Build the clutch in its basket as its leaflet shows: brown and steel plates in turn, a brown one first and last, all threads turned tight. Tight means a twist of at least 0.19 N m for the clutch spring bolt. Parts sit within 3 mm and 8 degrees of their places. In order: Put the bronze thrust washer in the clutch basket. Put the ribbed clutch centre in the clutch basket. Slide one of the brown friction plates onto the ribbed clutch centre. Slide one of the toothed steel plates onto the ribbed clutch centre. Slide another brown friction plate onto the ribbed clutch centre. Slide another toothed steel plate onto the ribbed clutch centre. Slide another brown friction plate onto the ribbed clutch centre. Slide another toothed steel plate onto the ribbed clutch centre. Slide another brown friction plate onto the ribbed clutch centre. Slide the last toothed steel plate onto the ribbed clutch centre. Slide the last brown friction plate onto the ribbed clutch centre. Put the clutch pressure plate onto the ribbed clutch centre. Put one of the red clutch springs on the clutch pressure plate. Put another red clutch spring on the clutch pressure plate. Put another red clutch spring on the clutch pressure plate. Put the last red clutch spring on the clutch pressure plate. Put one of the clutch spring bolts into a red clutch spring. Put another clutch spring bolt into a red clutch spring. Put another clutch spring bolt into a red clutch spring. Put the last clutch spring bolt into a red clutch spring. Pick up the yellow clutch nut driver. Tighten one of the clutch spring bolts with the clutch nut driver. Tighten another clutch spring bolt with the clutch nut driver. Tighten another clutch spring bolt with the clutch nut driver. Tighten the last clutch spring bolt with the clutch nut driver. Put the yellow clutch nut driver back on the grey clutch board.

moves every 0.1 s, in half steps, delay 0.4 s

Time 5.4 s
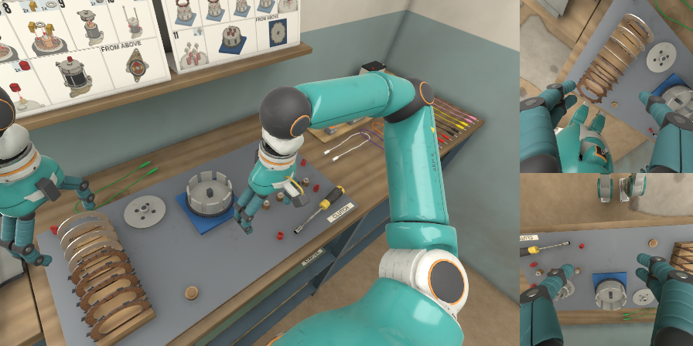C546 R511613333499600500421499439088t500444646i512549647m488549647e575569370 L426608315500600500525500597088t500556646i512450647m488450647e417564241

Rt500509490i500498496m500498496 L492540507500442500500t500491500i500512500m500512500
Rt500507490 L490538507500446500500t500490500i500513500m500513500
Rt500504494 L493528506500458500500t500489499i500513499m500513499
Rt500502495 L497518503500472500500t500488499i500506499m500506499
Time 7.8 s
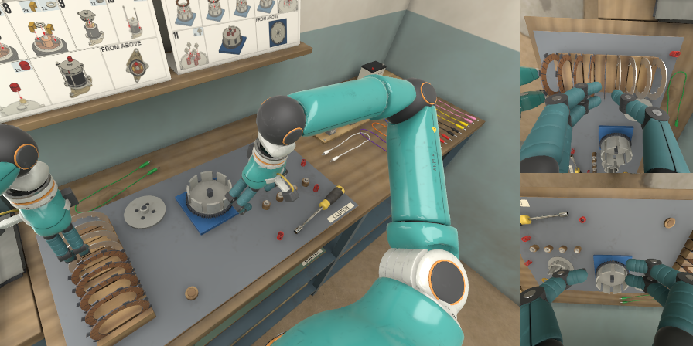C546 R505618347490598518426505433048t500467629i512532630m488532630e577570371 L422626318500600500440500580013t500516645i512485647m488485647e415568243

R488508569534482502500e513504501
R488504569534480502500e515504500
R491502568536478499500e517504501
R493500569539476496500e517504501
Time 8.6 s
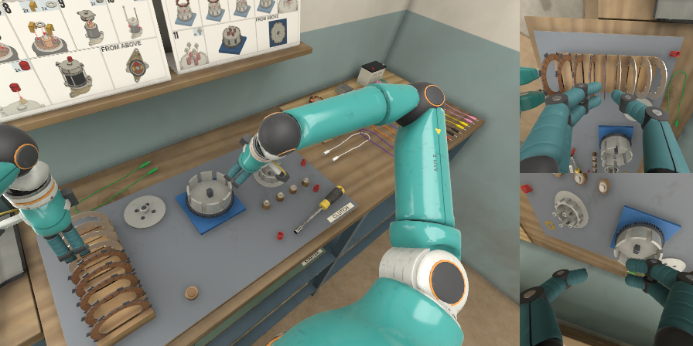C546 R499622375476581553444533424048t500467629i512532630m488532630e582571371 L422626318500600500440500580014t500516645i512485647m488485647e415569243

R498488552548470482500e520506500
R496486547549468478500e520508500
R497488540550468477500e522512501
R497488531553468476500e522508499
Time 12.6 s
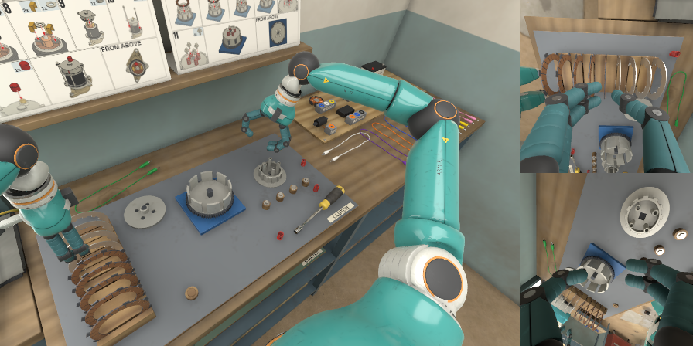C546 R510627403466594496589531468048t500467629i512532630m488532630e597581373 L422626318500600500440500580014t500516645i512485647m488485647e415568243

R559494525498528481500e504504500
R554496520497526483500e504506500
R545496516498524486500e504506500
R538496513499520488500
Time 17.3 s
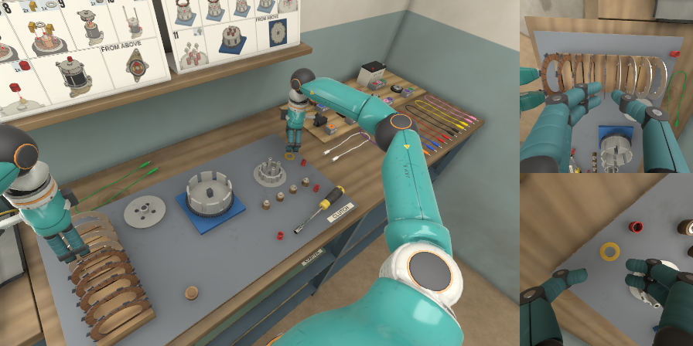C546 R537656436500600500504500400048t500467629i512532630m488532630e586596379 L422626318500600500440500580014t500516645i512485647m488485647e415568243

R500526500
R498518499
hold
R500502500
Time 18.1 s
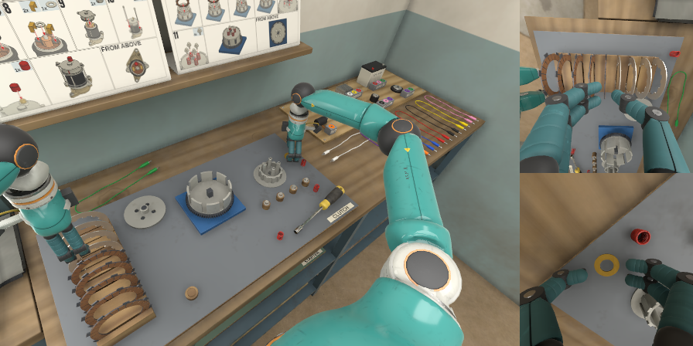C546 R539666435500600500504500400048t500467629i512532630m488532630e589599380 L422626318500600500440500580014t500516645i512485647m488485647e415568243

R500508500
R500510500
R500510500
R501510498e498494499
R501510498e498494499
R500510500e497500501
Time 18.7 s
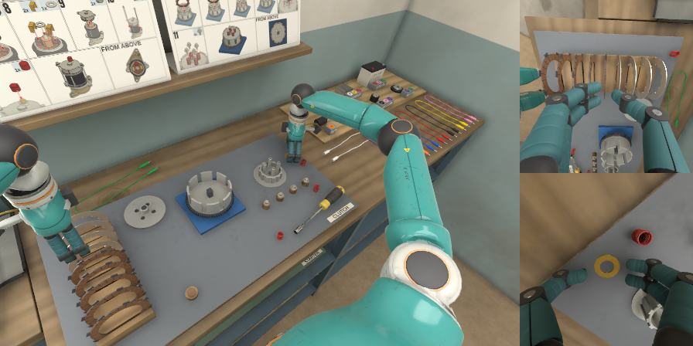C546 R539667435500600500504500400048t500467629i512532630m488532630e589599380 L422626318500600500440500580014t500516645i512485647m488485647e415568243

R500512500e500504500
R500500500 L500500500
Rm500500501
hold
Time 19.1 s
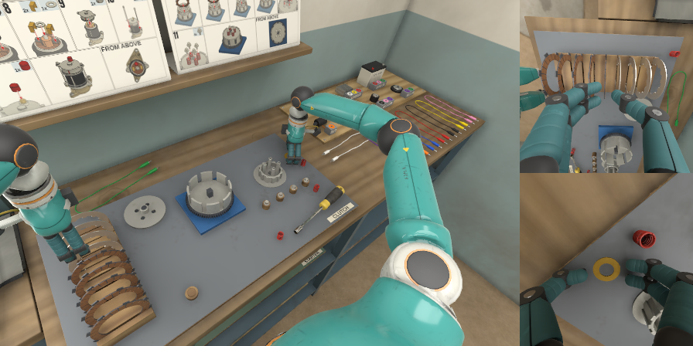C546 R539669435500600500504500400048t500467629i512532630m488532630e588599380 L422626318500600500440500580014t500516645i512485647m488485647e415568243

hold
hold
hold
hold
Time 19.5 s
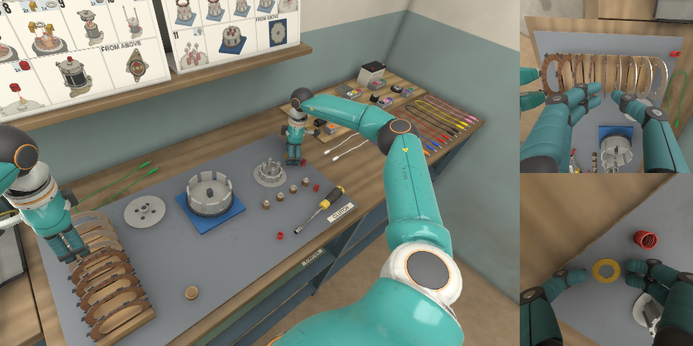C546 R539669435500600500504500400048t500467629i512532630m488532630e588599380 L422626318500600500440500580014t500516645i512485647m488485647e415568243

hold
hold
Rt500501500i500498500m500498500
Rt500504500i500495500m500495500
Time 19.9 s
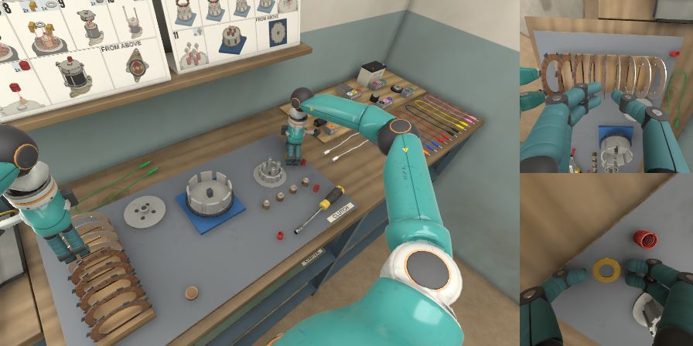C546 R539669435499600500504500400048t500467629i512532630m488532631e588599380 L422626318500600500440500580014t500516645i512485647m488485647e415568243

hold
Rt500506500i500495500m500495500
Rt500505500i500495500m500495500
Rt500504500i500495500m500495500
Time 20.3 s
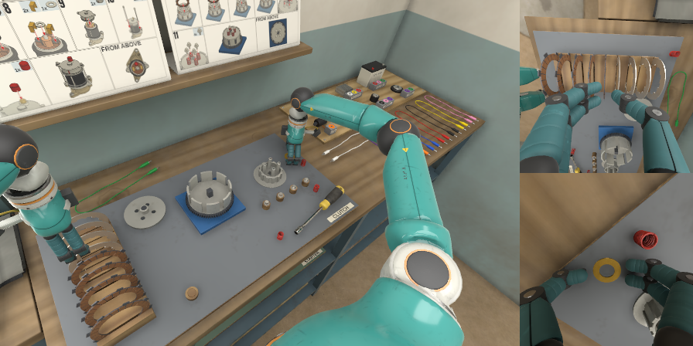C546 R539669435500600500504500400047t500467629i512531630m488531631e588599380 L422626318500600500440500580014t500516645i512485647m488485647e415568243

Rt500503500i500495500m500495500
Ri500495500m500495500
Rt500502500i500495500m500495500
R500502500t500499500i500499500m500499500
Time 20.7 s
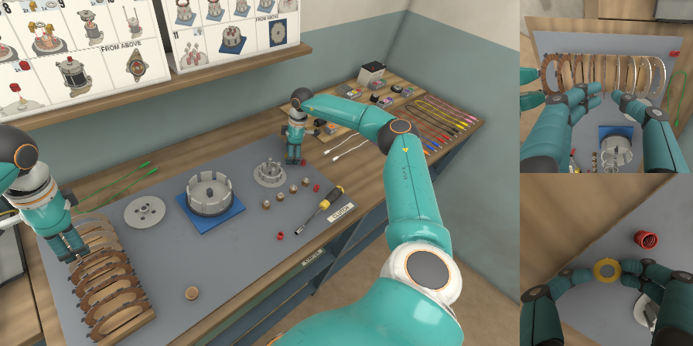C546 R539669435500600500504500400035t500474629i512525630m488525630e588599380 L422626318500600500440500580014t500516645i512485647m488485647e415568243

Rt500501499i500499499m500499499
Rt500502499i500499499m500499499
Rt500504499i500497499m500497499
hold
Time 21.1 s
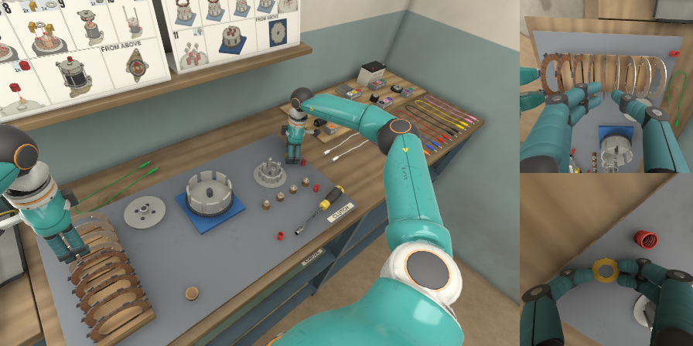C546 R539669435500600500504500400029t500475630i512521631m488521631e588599380 L422626318500600500440500580014t500516645i512485647m488485647e415568243

hold
R502504501
hold
hold
R499502502
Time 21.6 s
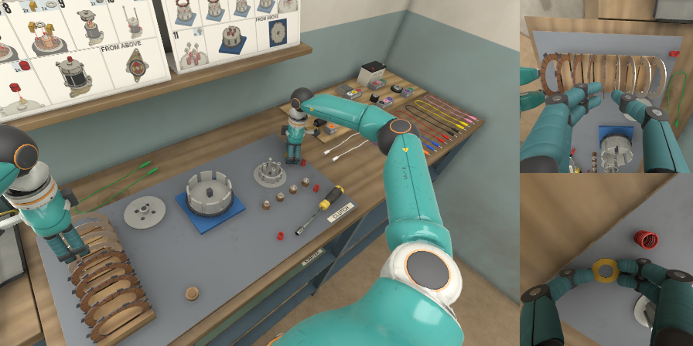C546 R539669435500600500504500400029t500475629i512521631m488521631e588599380 L422626318500600500440500580014t500516645i512485647m488485647e415568243

hold
hold
hold
hold
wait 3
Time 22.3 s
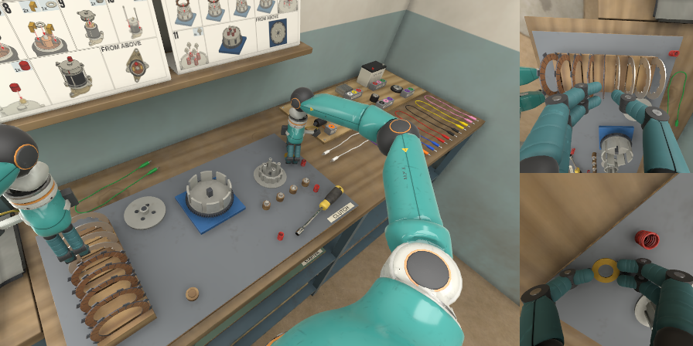C546 R539669435500600500504500400029t500475629i512521631m488521631e588599380 L422626318500600500440500580014t500516645i512485647m488485647e415568243

hold
R500496500
R500492500
R500484500
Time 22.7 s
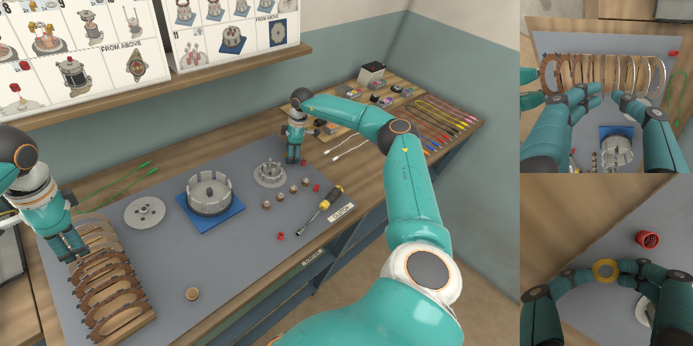C546 R539669435500600500504500400029t500475629i512521631m488521631e588599380 L422626318500600500440500580014t500516645i512485647m488485647e415568243

R500474500
R500458500
R497448497
R482442485
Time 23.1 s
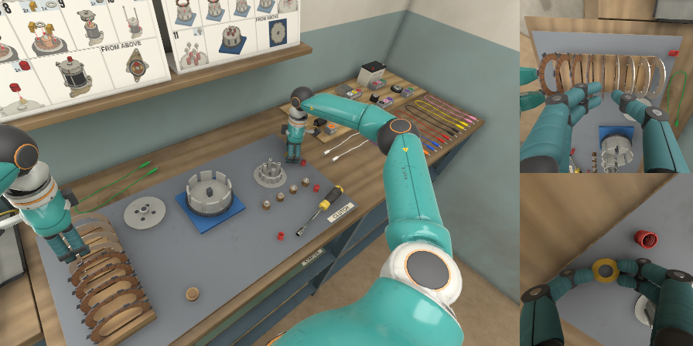C546 R539668435500600500504500400029t500475630i512521631m488521631e588599380 L422626318500600500440500580014t500516645i512485647m488485647e415568243

R466442469
R448446454
R438456443
R430470437
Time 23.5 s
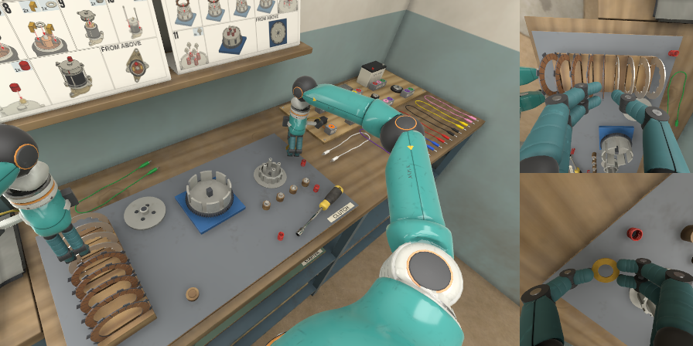C546 R538659434499600500504500400029t500475630i512521631m488521631e589596379 L422626318500600500440500580014t500516645i512485647m488485647e415568243

R427480434e470480499
R423486432
R424486430
R426488431
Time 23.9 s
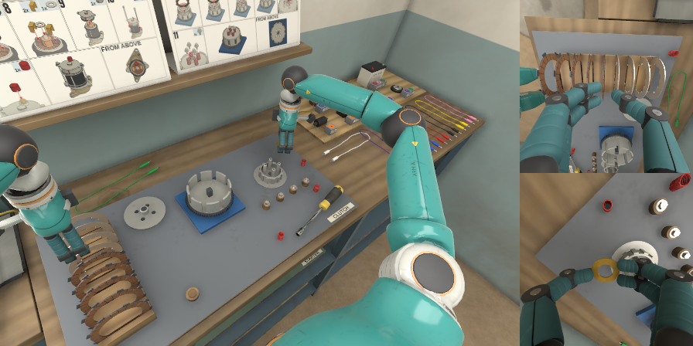C546 R527648423500600500504500400029t500475630i512521631m488521631e587591378 L422626318500600500440500580014t500516645i512485647m488485647e415568243

R426488431
R424488430500502500500
R423488432
R423494432e437484489
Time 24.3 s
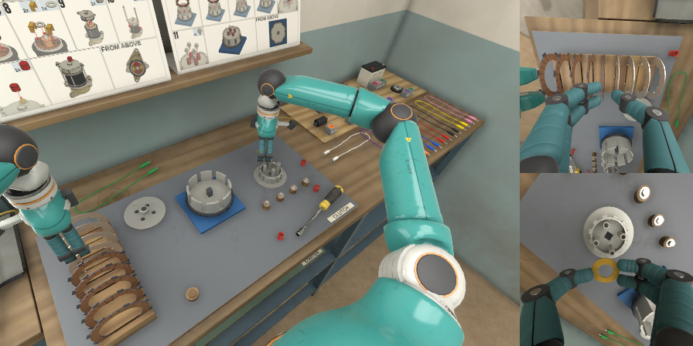C546 R510645408500600500504500400029t500475630i512521631m488521631e580588378 L422626318500600500440500580014t500516645i512485647m488485647e415568243

R426498431e435490488
R426498431e434492485
R430502437
R444510450
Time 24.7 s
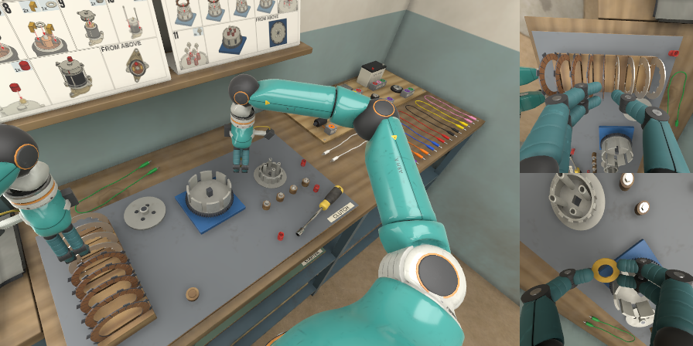C546 R494642393500600500503500400029t500475630i512521631m488521631e569586377 L422626318500600500440500580014t500516645i512485647m488485647e415568243

R463518466
R481518483
R495514496
R500508500
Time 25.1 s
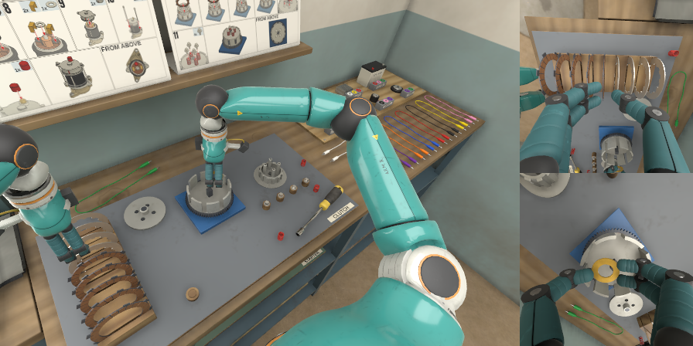C546 R478643379500600500503500400029t500475630i512521631m488521631e554584374 L422626318500600500440500580014t500516645i512485647m488485647e415568243

hold
hold
R500502500
R502504501
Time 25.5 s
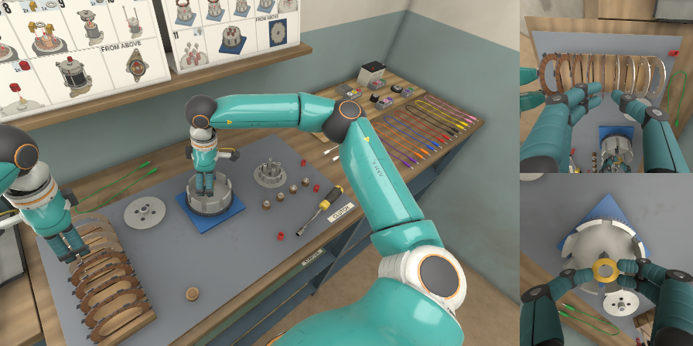C546 R475646375500600500503500400029t500475630i512521631m488521631e549585373 L422626318500600500440500580014t500516645i512485647m488485647e415568243

R502506501
R502508501
R501508503
R503510503
R503510503
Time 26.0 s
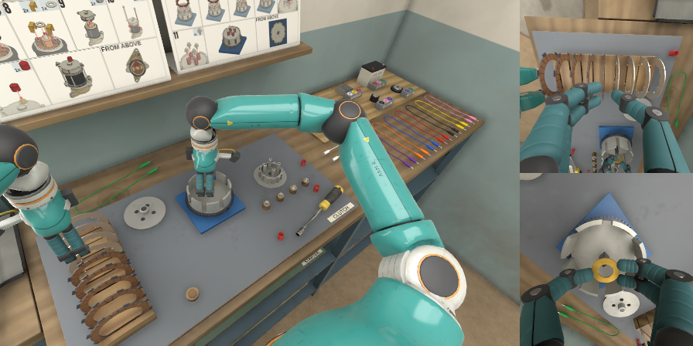C546 R475647376500600500503500400029t500475630i512521631m488521631e550586373 L422626318500600500440500580014t500516645i512485647m488485647e415568243

R502510501
R500508500
R500508500
R500510500
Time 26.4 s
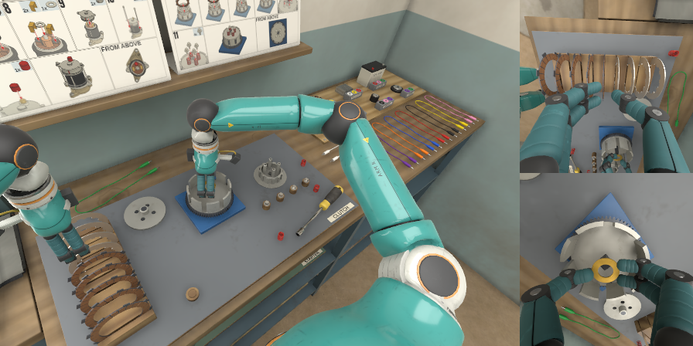C546 R475649376500600500503500400029t500475630i512521631m488521631e550586374 L422626318500600500440500580014t500516645i512485647m488485647e415568243

R500510500
R500510500
R500510500
R500508500
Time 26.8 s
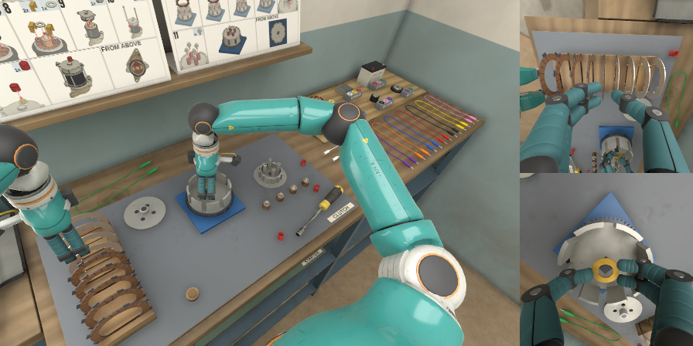C546 R475651376500600500503500400029t500475630i512521631m488521631e550587374 L422626318500600500440500580014t500516645i512485647m488485647e415568243

R500506500
R500504500
hold
hold
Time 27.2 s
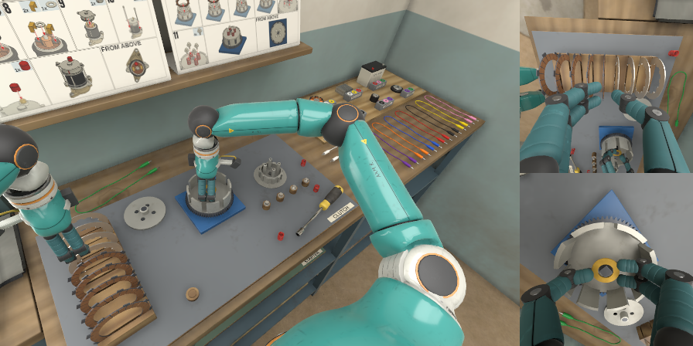C546 R475653376500600500503500400029t500475630i512521631m488521631e550588374 L422626318500600500440500580014t500516645i512485647m488485647e415568243

Ri500498499m500498500
Rt500501500i500499500m500499500
R500500500t500499500i500501500m500501500
Rt500497500i500502500m500502500
Ri500503500m500503500
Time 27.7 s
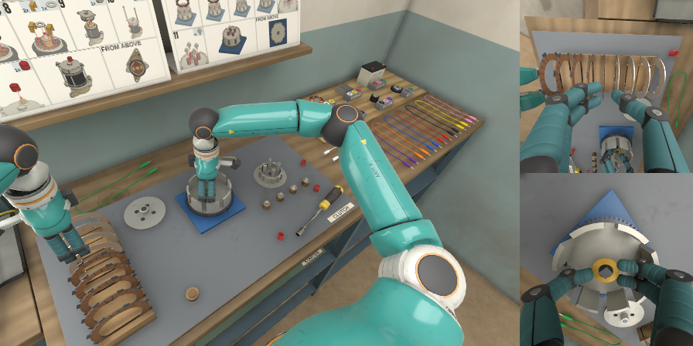C546 R475653376500600500503500400029t500475630i512521631m488521631e550589374 L422626318500600500440500580014t500516645i512485647m488485647e415568243

hold
Rt500498500
Rt500497500i500502500m500502500
hold
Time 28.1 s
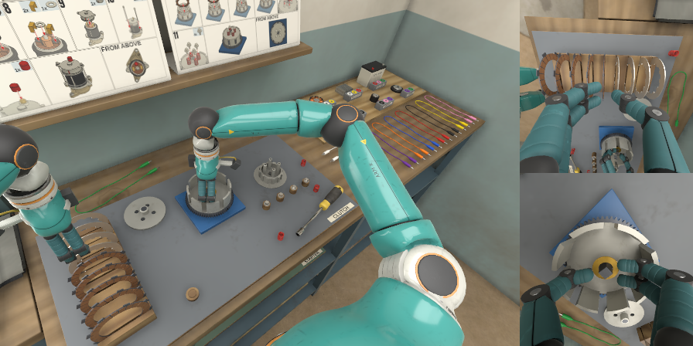C546 R475653376500600500503500400030t500474630i512522631m488522631e550589374 L422626318500600500440500580014t500516645i512485647m488485647e415568243

R500494500t500496501i500503500
R500486500m500502500
R499472502t500496501
R499458502t500499500
R500450500t500503500
R500450500
R500462500
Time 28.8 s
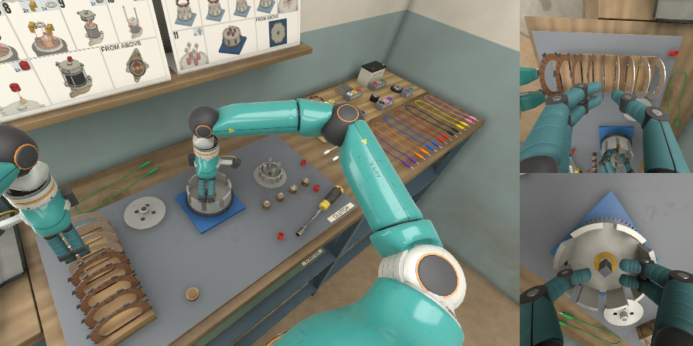C546 R475652376500600500503500400036t500471630i512525630m488524631e550588374 L422626318500600500440500580014t500516645i512485647m488485647e415568243

R500474500
R500488500
R500496500
hold
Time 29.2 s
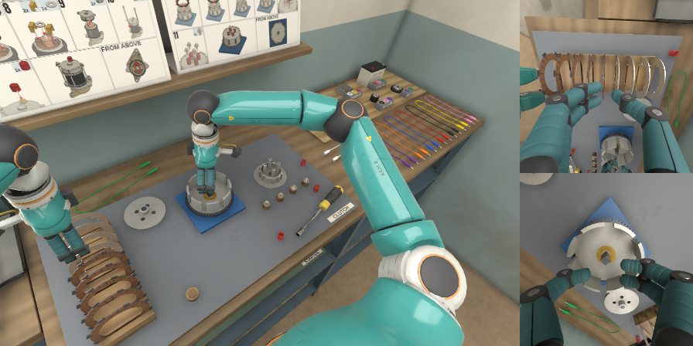C546 R475642376500600500503500400036t500472630i512526630m488525631e550584373 L422626318500600500440500580014t500516645i512485647m488485647e415568243

hold
Rt500499502i500501502m500502502
Rt500490509i500512510m500512510
Rt500473516i500529517m500530517
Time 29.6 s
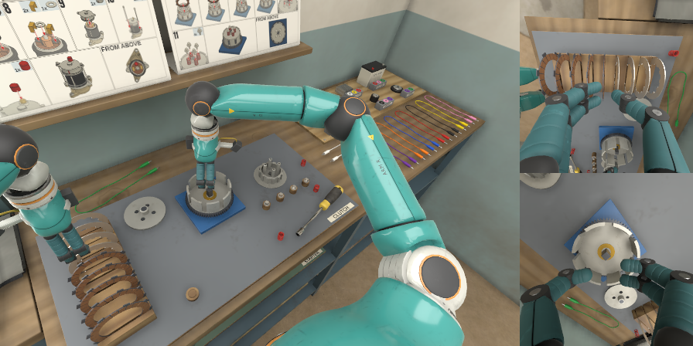C546 R475638376500600500503500400035t500473630i512526630m488525631e550583372 L422626318500600500440500580014t500516645i512485647m488485647e415568243

Rt500462514i500537514m500537514
Rt500466506i500531506m500531506
Rt500478499
Rt500489498i500510498m500511498
Ri500506499
Rm500504499
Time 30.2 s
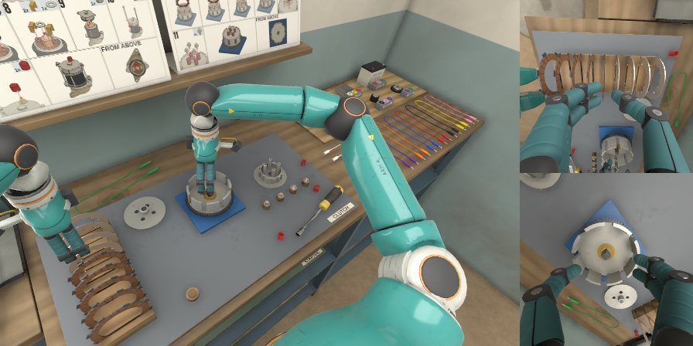C546 R475639376500600500503500400088t500448646i512553647m488553647e550583372 L422626318500600500440500580014t500516645i512485647m488485647e415568243

hold
R513502510500494500500t500510500i500490500m500491500
R538504528500482500500t500513500i500488500m500488500
R563506546500472500500t500511500i500489500m500489500
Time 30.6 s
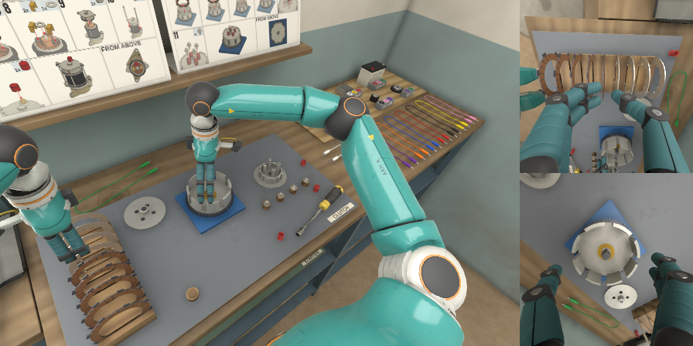C546 R475639376500600500503500400126t500425645i512573646m488573647e550583372 L422626318500600500440500580014t500516645i512485647m488485647e415568243

R579508558500466500500i500501500m500501500e573504518
R585508560498462499500t500506502i500494501m500494501
R588508562498460499500t500497500i500497500m500497500
R586510563500460500500t500500499
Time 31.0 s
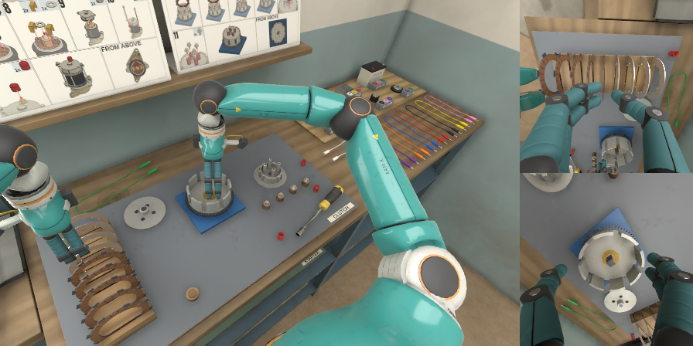C546 R481639380500600500512500401111t500435646i512564647m488564647e554583374 L422626318500600500440500580014t500516645i512485647m488485647e415568243

R586516563500460500500t500501498i500498499m500498499
R581522559501462498500t500506500i500496500m500496500
R576530554501464498500t500520501i500485501m500485501
R559530544500472500500t500503500i500497500m500497500
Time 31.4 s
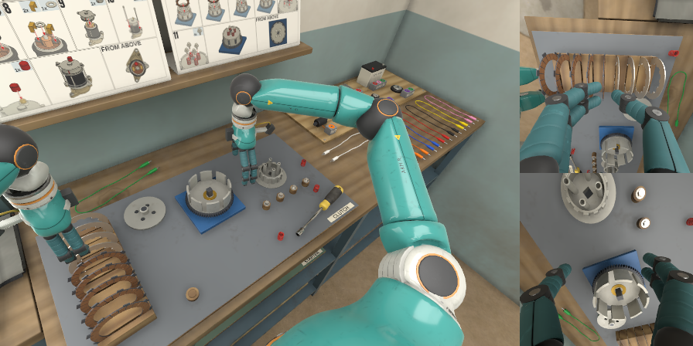C546 R499641394500600500539500408104t500438647i512559647m488559647e570585377 L422626318500600500440500580014t500516645i512485647m488485647e415568243

R536526527500482500500t500495499i500504499m500504499
R515516511i500508499m500508499e510498498
R505508502
R500500500
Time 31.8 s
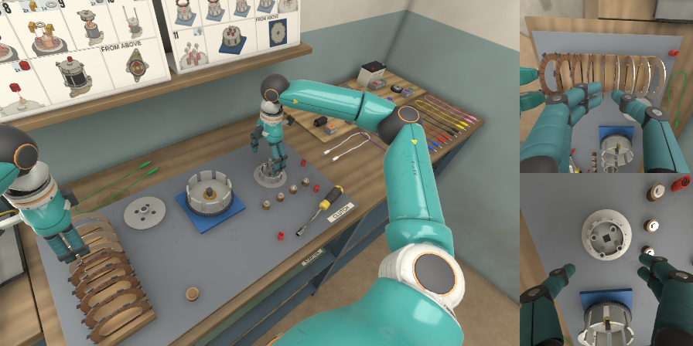C546 R516646406500600500563500422084t500450647i512551648m488551647e584589378 L422626318500600500440500580014t500516645i512485647m488485647e415568243

hold
hold
R500500500500498500500
hold
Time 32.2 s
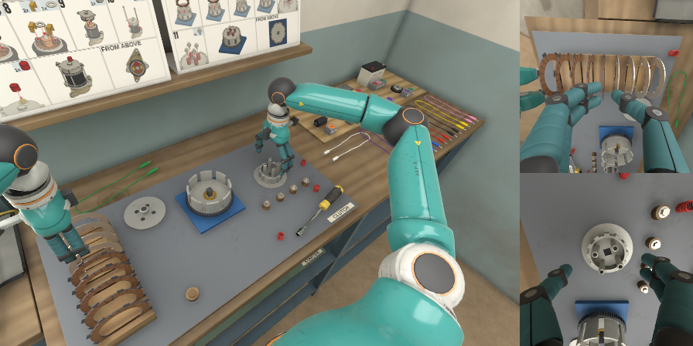C546 R520649409500600500567500426100t500441645i512558647m488558647e588590378 L422626318500600500440500580014t500516645i512485647m488485647e415568243

R500500500500500500500
R500506500t500507500i500495500m500495500
R502514501
R504522502t500505500i500495500m500495500
R504530502i500497500m500496500
